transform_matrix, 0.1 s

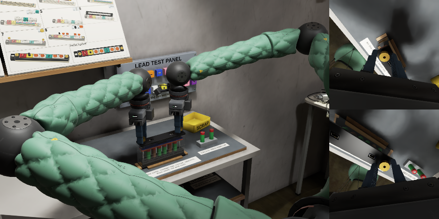R 733 -96 130, 0 0 -100, 58 -82 0, 33. L 761 55 130, 0 0 -100, 61 -80 0, 33. Camera -71 626 656, 72 -58 -39, -64 -77 -3
right matrix: 0.818 0.575 -0.002 0.733 0.575 -0.818 0.004 -0.096 0.000 -0.004 -1.000 0.130; gripper: 0.033
left matrix: 0.795 0.606 -0.002 0.761 0.606 -0.795 0.000 0.055 -0.001 -0.002 -1.000 0.130; gripper: 0.033

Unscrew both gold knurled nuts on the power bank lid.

right matrix: 0.818 0.575 -0.003 0.734 0.575 -0.818 0.004 -0.096 0.000 -0.005 -1.000 0.130; gripper: 0.020
left matrix: 0.796 0.606 -0.003 0.761 0.606 -0.796 0.001 0.055 -0.002 -0.003 -1.000 0.130; gripper: 0.020
